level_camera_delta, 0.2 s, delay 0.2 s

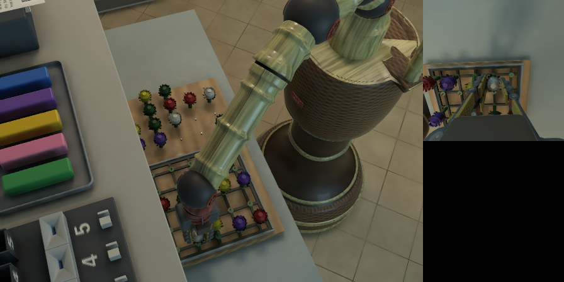R -7 1175 420, 0 100 0, -94 0 -34, 33. Camera 1272, 2 86 51, 100 -2 0

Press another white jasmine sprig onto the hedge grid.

R500506500500500500492
